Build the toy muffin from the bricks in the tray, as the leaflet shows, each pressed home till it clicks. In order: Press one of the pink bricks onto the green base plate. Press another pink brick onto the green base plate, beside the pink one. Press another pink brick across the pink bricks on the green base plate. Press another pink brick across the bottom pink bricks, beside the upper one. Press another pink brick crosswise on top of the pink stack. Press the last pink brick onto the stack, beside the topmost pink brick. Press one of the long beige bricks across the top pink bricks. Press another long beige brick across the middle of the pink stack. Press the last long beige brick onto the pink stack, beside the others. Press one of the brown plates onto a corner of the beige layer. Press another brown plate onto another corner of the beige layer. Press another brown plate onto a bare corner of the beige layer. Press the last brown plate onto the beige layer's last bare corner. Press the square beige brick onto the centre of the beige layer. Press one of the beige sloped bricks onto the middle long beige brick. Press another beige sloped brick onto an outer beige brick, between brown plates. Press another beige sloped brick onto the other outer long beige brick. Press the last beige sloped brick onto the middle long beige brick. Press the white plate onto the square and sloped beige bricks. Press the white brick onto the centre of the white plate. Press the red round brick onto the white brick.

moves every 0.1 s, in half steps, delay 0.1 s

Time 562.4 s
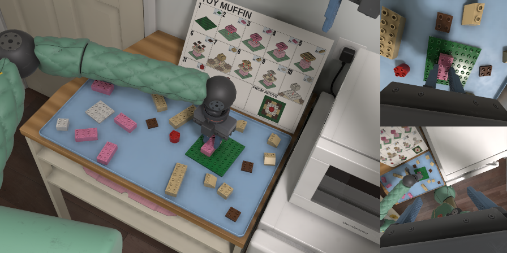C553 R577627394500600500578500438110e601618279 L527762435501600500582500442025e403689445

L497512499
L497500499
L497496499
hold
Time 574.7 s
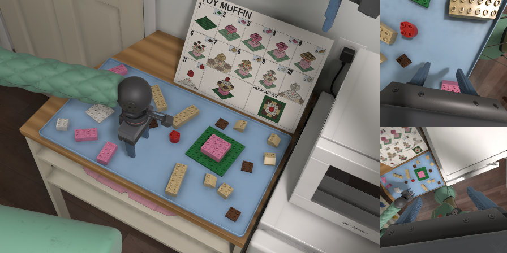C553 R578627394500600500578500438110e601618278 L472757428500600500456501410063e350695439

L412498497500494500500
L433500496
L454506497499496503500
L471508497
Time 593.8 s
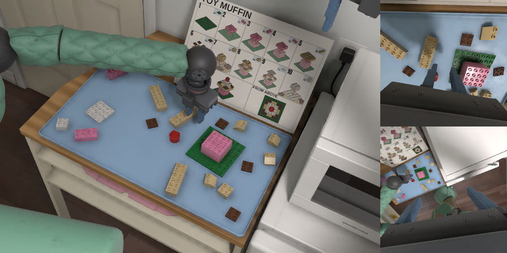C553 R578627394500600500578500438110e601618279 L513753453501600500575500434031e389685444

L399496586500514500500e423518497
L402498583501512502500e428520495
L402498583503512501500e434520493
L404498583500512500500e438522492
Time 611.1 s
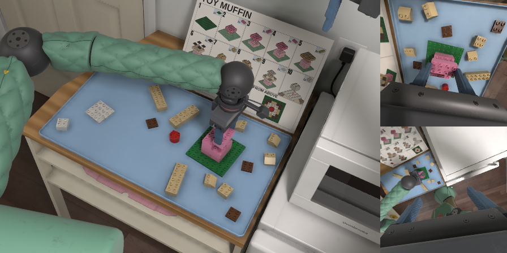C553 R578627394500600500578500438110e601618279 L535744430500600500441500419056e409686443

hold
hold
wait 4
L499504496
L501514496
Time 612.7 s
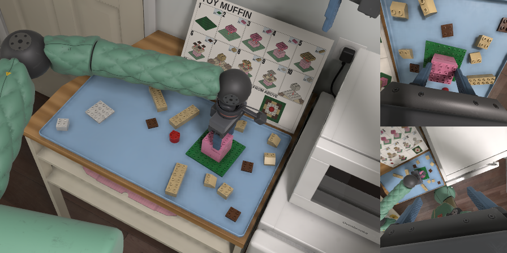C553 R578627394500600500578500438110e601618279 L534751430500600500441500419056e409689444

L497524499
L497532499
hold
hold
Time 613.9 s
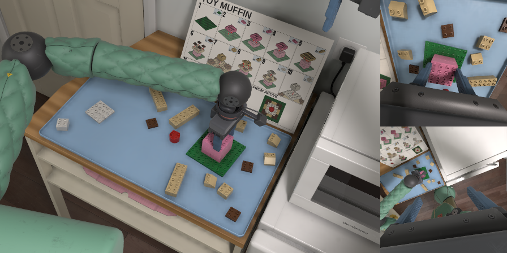C553 R578627394500600500578500438110e601618279 L535752430500600500441500419056e409690444

hold
hold
hold
hold
L497488497
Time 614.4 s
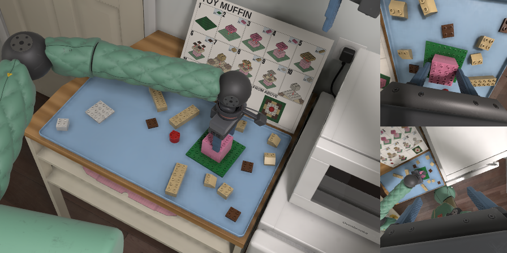C553 R578627394500600500578500438110e601618279 L535752430500600500441500419063e409690444

L497478499500500500478e506494498
L493476505500502500500e499492498
L485480512500504500500e492500501
L471488525500510500500e476508504
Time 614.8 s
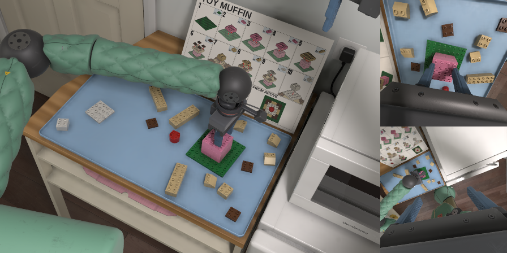C553 R578627394500600500578500438110e601618279 L534749431500600500441500420041e409688444

L459494540500514500500e462512507
L441498557500520500500e450520509
L429498569500524500500e435520508
L417498584500528500500e426524507
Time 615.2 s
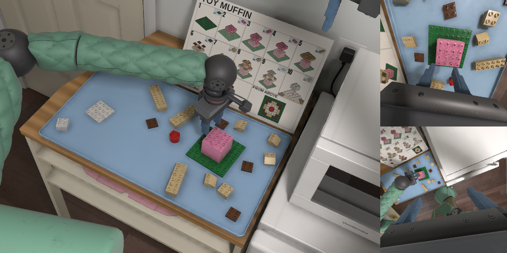C553 R578627394500600500578500438110e601617279 L524748441500600500431500427041e400689445

L408498594500532500500e421526504
L407506596500534500500e422528502
L408514594500534500500e428530500
L414524587500530500500e441532500
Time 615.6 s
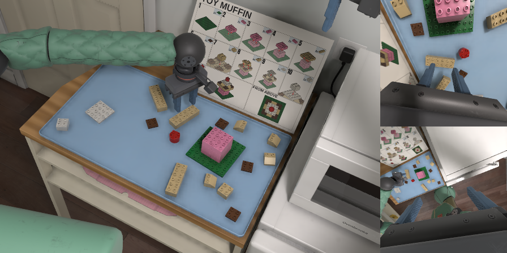C553 R577627394500600500578500438110e601618278 L505749461500600500416500446041e382693445

L423532578500526500500e449536499
L437534562502522499500e460536499
L451532547502518499500e472526499
L468522530501512502500e487520500
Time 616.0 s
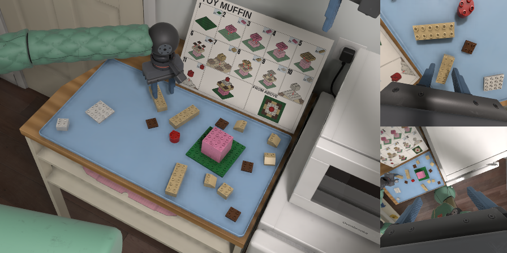C553 R578627394500600500578500438110e601618278 L490756476501600499407500462041e368699445

L478512521501506502500e496516501
L490504508
hold
hold
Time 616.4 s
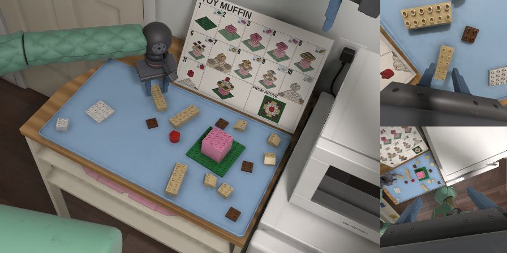C553 R578627394500600500578500438110e601618278 L486759481500600500406500466041e365701444

hold
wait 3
L501504496502502499500
L502512495
L501520497
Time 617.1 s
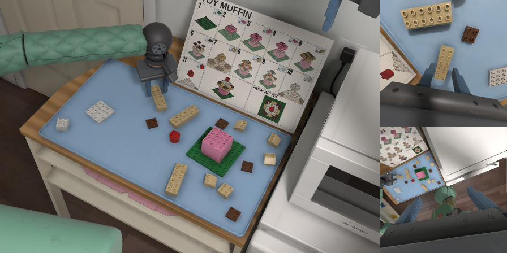C553 R578627394500600500578500438110e601618278 L487760480500600500406500467041e365702445

L499524498
L499522498
L497514499
L497506499
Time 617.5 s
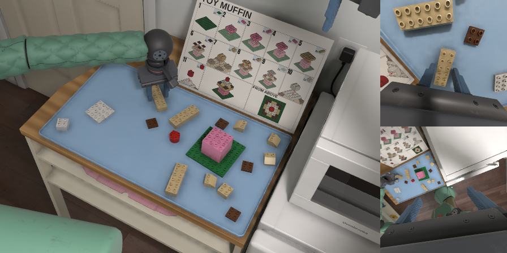C553 R578627394500600500578500438110e601618278 L487765480500600500406500467041e366705445

hold
hold
L497496499499500498477
hold
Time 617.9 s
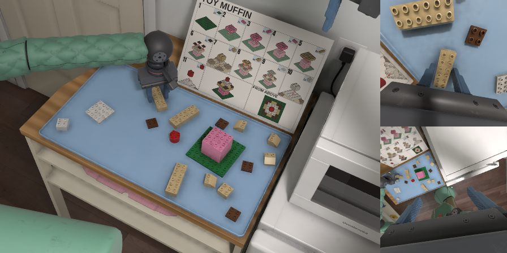C553 R578627394500600500578500438110e601618278 L487766480500600500406500467041e366705445

L497496499500500500500
L499496498
hold
hold
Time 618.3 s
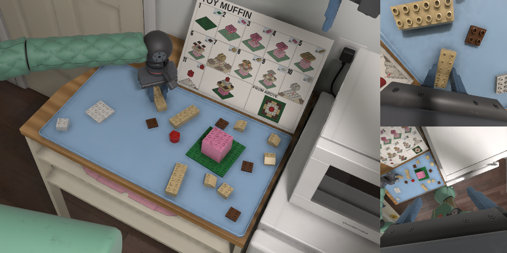C553 R578627394500600500578500438110e601618278 L487766480500600500406500467030e366705445

hold
hold
L499486496
L504472492
L516448484500494500500e522474501
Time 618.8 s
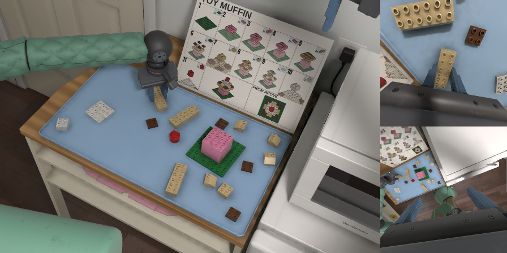C553 R578627394500600500578500438110e601618278 L487765480500600500406500467030e365705445

L529432473500490500500e532464501
L546426461500484500500e546466503
L558432448500478500500e556468504
L578450432500472500500e572474505
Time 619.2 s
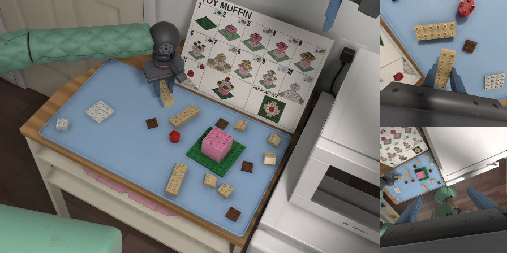C553 R578627394500600500578500438110e601618278 L493753475500600500408500460030e370698445

L590470419500468500500e584478504
L599488412500464500500e597486504
L599494412500464500500e600490501
L594496416499466498500e597492498
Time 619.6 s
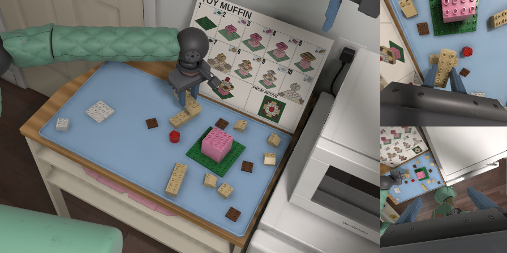C553 R578627394500600500578500438110e601618278 L512746459500600501420500440030e387691445

L582496427499470498500e587494495
L566496441499474498500e576498494
L550500455500480500500e557502495
L532500470499488498500e541502496
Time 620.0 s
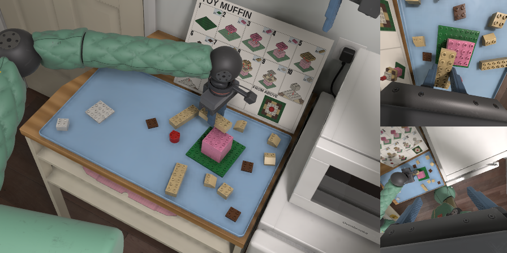C553 R578627394500600500578500438110e601618279 L531746443500600500436500423030e404688444

L519502481499494498500e527508499
L507502489
L501500496
hold
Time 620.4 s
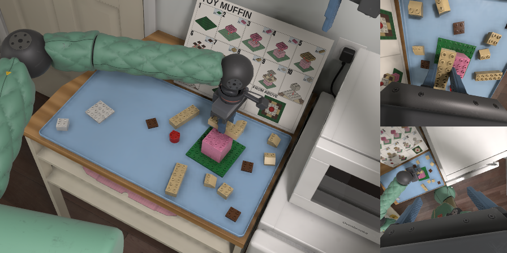C553 R578627394500600500578500438110e601617279 L536747439500600500441500419030e410688444

hold
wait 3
L497502497500498500500
L497506497
L497506497501498502500
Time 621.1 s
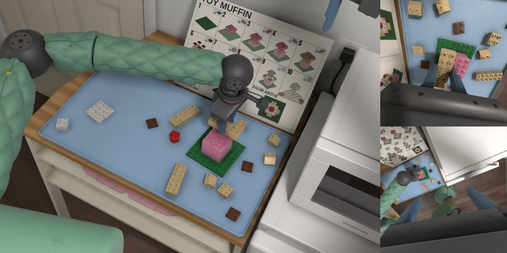C553 R578627394500600500578500438110e601617279 L536748439500600500441500419030e410688444

L497506499
L497508499
L497510499
L497510497
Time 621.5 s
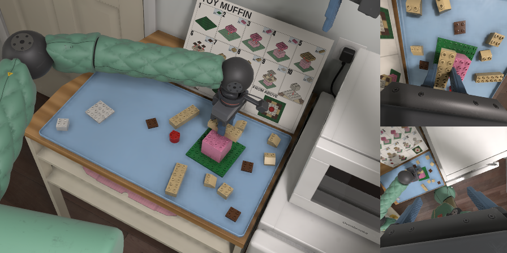C553 R578627394500600500578500438110e601617279 L536749439499600500442500419030e410689444

L497516497
hold
hold
L497504499
L497498499
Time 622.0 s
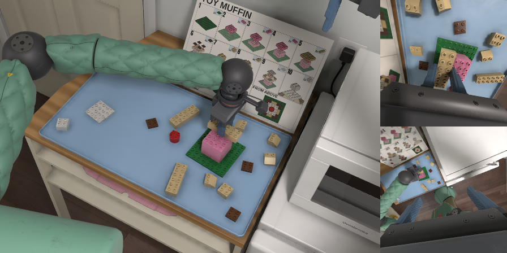C553 R578627394500600500578500438110e601618279 L536750439499600500442500419030e410690444

hold
hold
hold
L497496499502500499510
